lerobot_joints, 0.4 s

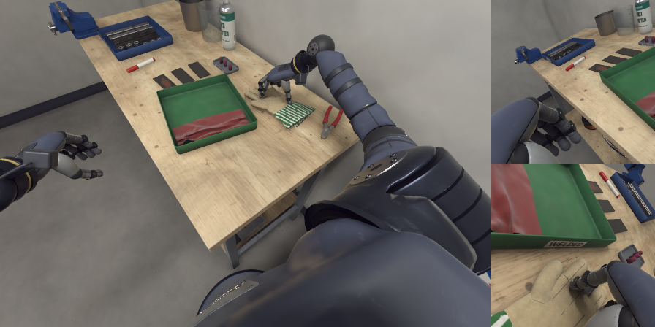R joints 19 53 5 82 69 -75 -40, 543 -511 39, 7 -8 -99, 88 48 2, 93, tips 16 -8 124, 23 99 126, 6 102 126, -10 40 66, -21 39 59. L joints 101 49 -106 127 -138 47 -90, 509 61 158, 14 -36 -92, -94 25 -24, 36, tips 15 -21 124, 21 -73 126, 4 -73 125, -13 -73 122, -28 -75 109. Torso joints 727. Camera 107 -43 527, 45 -34 -82, -61 -80 0
{"right_j1.pos": 19.4, "right_j2.pos": 53.3, "right_j3.pos": 4.9, "right_j4.pos": 81.6, "right_j5.pos": 69.3, "right_j6.pos": -74.6, "right_j7.pos": -40.3, "right_grip.pos": 97, "right_thumb_x.pos": 16.2, "right_thumb_y.pos": -7.9, "right_thumb_z.pos": 124.4, "right_index_x.pos": 23.5, "right_index_y.pos": 99.2, "right_index_z.pos": 126.3, "right_middle_x.pos": 6.1, "right_middle_y.pos": 101.9, "right_middle_z.pos": 125.6, "right_ring_x.pos": -9.7, "right_ring_y.pos": 39.7, "right_ring_z.pos": 65.9, "right_little_x.pos": -20.9, "right_little_y.pos": 39.3, "right_little_z.pos": 59.4, "left_j1.pos": 101.2, "left_j2.pos": 49.0, "left_j3.pos": -106.5, "left_j4.pos": 126.5, "left_j5.pos": -138.4, "left_j6.pos": 46.8, "left_j7.pos": -90.3, "left_grip.pos": 38, "left_thumb_x.pos": 15.3, "left_thumb_y.pos": -21.1, "left_thumb_z.pos": 124.2, "left_index_x.pos": 21.2, "left_index_y.pos": -72.7, "left_index_z.pos": 125.6, "left_middle_x.pos": 4.0, "left_middle_y.pos": -72.6, "left_middle_z.pos": 125.3, "left_ring_x.pos": -13.0, "left_ring_y.pos": -72.6, "left_ring_z.pos": 122.0, "left_little_x.pos": -27.7, "left_little_y.pos": -75.2, "left_little_z.pos": 109.0, "t1.pos": 726.9}

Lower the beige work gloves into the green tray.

{"right_j1.pos": 15.3, "right_j2.pos": 53.0, "right_j3.pos": 6.7, "right_j4.pos": 85.3, "right_j5.pos": 66.6, "right_j6.pos": -72.6, "right_j7.pos": -34.4, "right_grip.pos": 78, "right_thumb_x.pos": 15.5, "right_thumb_y.pos": 5.7, "right_thumb_z.pos": 127.4, "right_index_x.pos": 23.4, "right_index_y.pos": 97.3, "right_index_z.pos": 126.7, "right_middle_x.pos": 6.0, "right_middle_y.pos": 95.0, "right_middle_z.pos": 125.5, "right_ring_x.pos": -9.7, "right_ring_y.pos": 40.2, "right_ring_z.pos": 63.4, "right_little_x.pos": -20.9, "right_little_y.pos": 39.3, "right_little_z.pos": 57.4, "left_j1.pos": 101.2, "left_j2.pos": 48.8, "left_j3.pos": -106.5, "left_j4.pos": 126.4, "left_j5.pos": -138.3, "left_j6.pos": 46.8, "left_j7.pos": -90.3, "left_grip.pos": 38, "left_thumb_x.pos": 15.2, "left_thumb_y.pos": -21.4, "left_thumb_z.pos": 124.2, "left_index_x.pos": 20.7, "left_index_y.pos": -72.6, "left_index_z.pos": 126.0, "left_middle_x.pos": 4.1, "left_middle_y.pos": -73.2, "left_middle_z.pos": 125.3, "left_ring_x.pos": -13.0, "left_ring_y.pos": -72.8, "left_ring_z.pos": 122.1, "left_little_x.pos": -27.7, "left_little_y.pos": -75.2, "left_little_z.pos": 109.0, "t1.pos": 726.7}
